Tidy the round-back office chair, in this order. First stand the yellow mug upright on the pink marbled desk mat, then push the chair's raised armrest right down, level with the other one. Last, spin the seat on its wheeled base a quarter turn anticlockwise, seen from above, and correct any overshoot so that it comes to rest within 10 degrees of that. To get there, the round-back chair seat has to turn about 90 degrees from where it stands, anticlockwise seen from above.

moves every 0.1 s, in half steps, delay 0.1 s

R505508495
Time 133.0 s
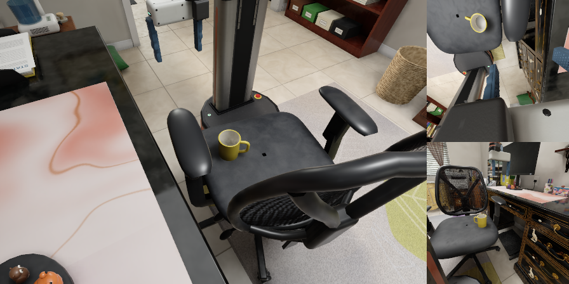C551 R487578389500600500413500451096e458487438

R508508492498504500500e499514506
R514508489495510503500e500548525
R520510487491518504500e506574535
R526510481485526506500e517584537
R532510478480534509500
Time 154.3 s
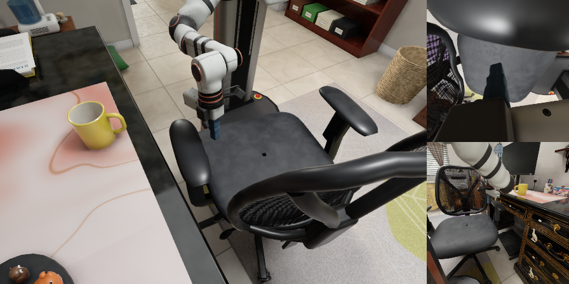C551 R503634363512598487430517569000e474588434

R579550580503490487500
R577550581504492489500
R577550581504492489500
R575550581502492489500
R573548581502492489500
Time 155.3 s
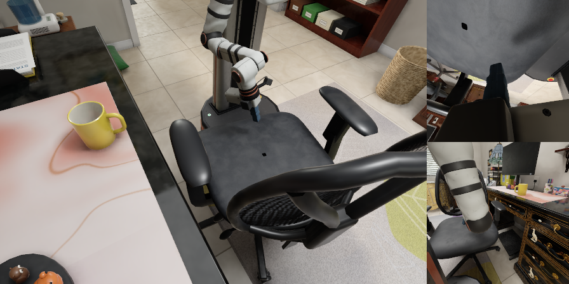C551 R543660408535594495425531558000e497614472

R562554572502492489500
R543558550502492491500
R523560527502492491500
R509548512503496493500
R502534501
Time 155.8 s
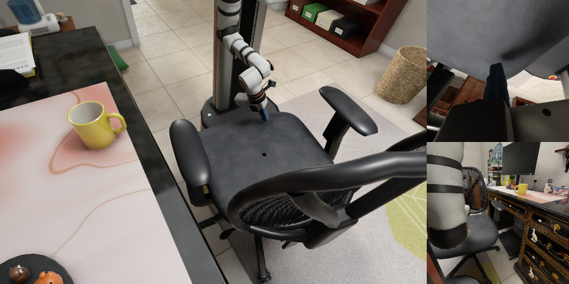C551 R555676423544590500424537553000e512614486

R501526498
R500520500500500500500
R500512500
hold
hold
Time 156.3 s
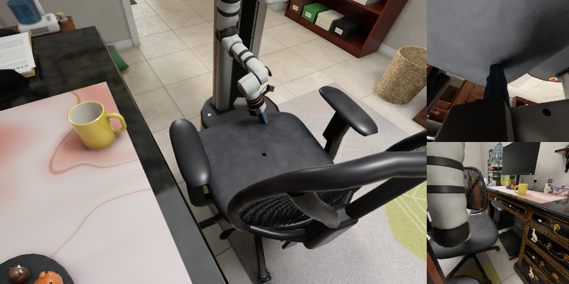C551 R555679423545590500424538553000e511614485

R500510498
R496514499
R491514498500502502500
R485514499
R479514499501504504500
R475514498501506504500
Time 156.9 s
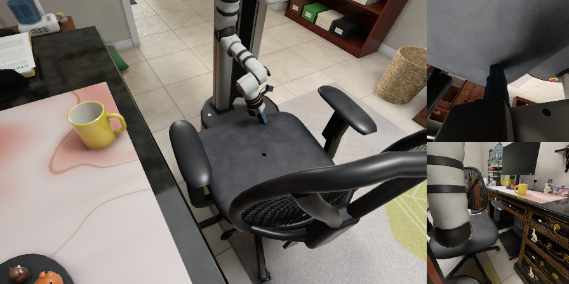C551 R554679423545589500424538553000e510614485

R470514497501506504500
R468514495501506504500
R463514492501508506500
R458514489501508506500
R456514486499510506500
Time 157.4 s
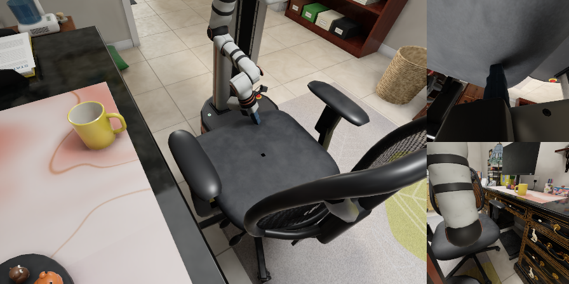C551 R546679422543590498427537558000e502613485

R453514484499510506500
R452514480501510506500
R452514479501510506500
R453512476501510506500
R457512473501510506500
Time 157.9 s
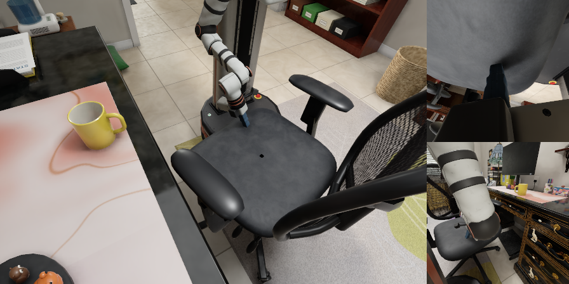C551 R534680418540592494431534564000e489610481

R458512471501512504500
R460512468501512504500
R461512466501510506500
R463512466501510506500
R465512463501512506500
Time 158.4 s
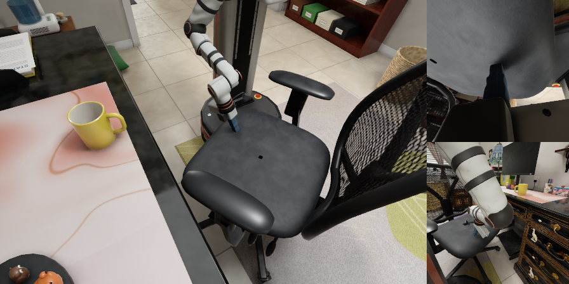C551 R521680409535593491437531571000e479606472

R466512461501512504500
R468512458501510504500
R469512458501510504500
R473512457501510506500
R475512455501512506500
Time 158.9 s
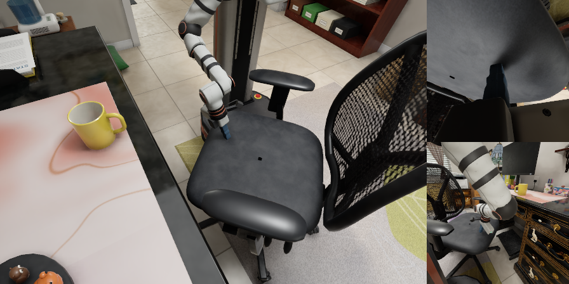C551 R513680400532594489443529577000e476604465

R477512454501512504500
R478510452501510504500
R482510451501510504500
R486510448501512504500
R490510447501512504500
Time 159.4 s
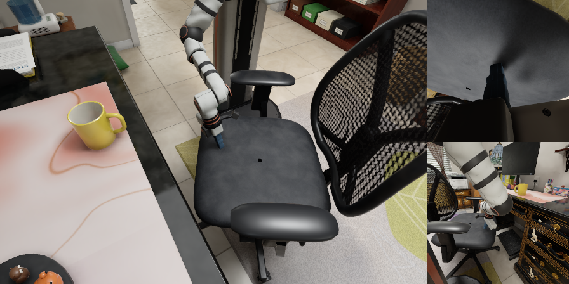C551 R507680388528595488449525582000e479604456

R494510448501510504500
R497510453500510502500
R501512459500510502500
R504512464500508502500
R505512468500506500500
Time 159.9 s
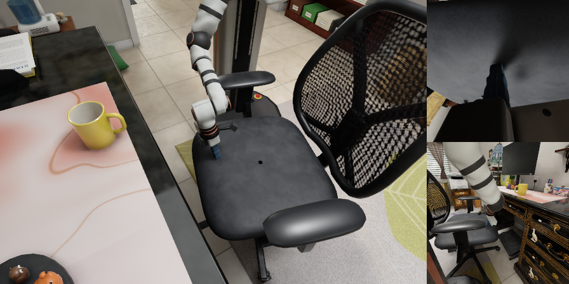C551 R503680375523596487456522587000e488605445

R506512474500506500500
R508512480
R507512488500504500500
R506512492
R507512496
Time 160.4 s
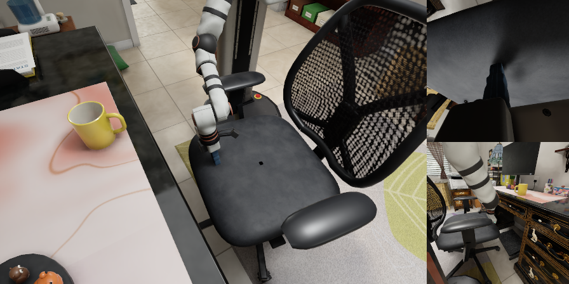C551 R503680370522597487459522589000e491605441

hold
hold
R508494498500502500500
R508470498500502500540
R501438498500500502540
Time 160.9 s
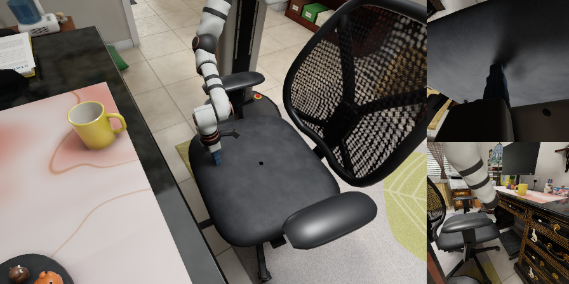C551 R504677369521597487460521589000e489605442

R500414498501500504540
R501398494503500503540
R502392491503500503540
R502400491503498503540
R503412493503498503538
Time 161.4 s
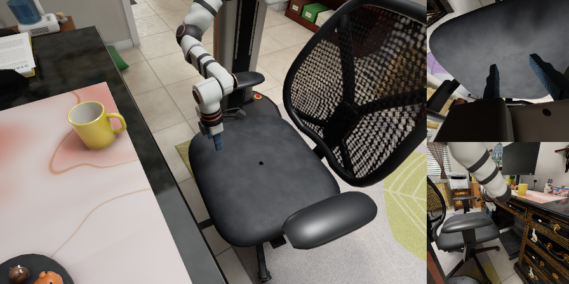C551 R504652368517598488460519590071e478597441

R503436495
R501460496502500500500
R501480498
hold
hold
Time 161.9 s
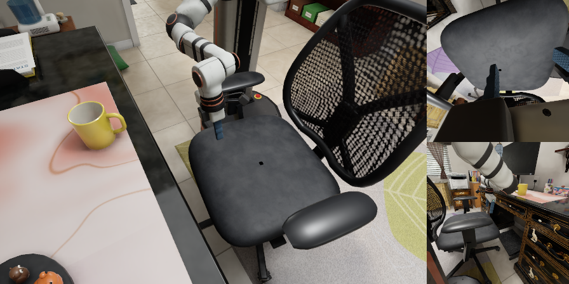C551 R504639367517598489459517590096e471588437

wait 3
R501504496
hold
R503504497
hold
R502502500
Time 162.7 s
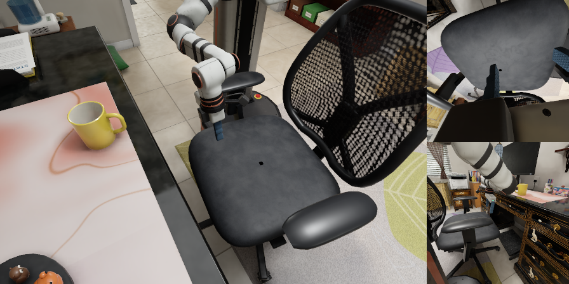C551 R504639366517598489459517590096e472589437

hold
hold
hold
hold
hold
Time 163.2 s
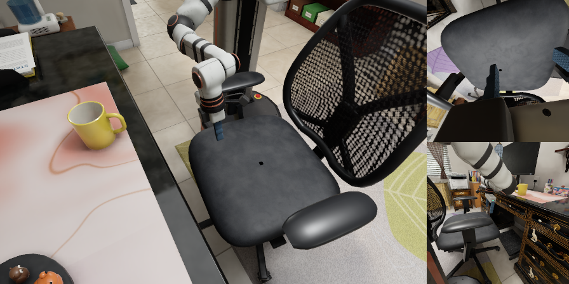C551 R504639366517598489459517590096e472589437

hold
hold
hold
hold
hold
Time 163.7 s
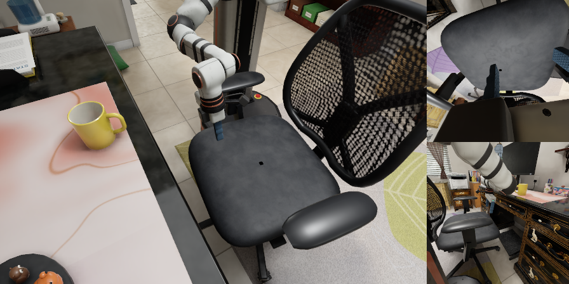C551 R504639366517598489459517590096e472589437

done
